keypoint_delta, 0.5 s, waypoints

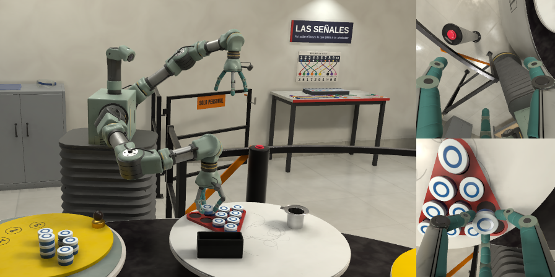R 25 688 1583, 0 100 0, -99 0 17, 40, tips 0 -29 146, 25 13 146, -24 14 146. L 125 337 2171, 0 100 0, 2 0 -100, 142, tips 0 82 147, 71 -41 147, -71 -41 147. Base. Camera 837, 1 26 97, 100 -4 0

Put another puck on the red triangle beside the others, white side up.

R499523498485501503514501498t500509497i489493495m510492496 L500500500499499499499500499 B500500500
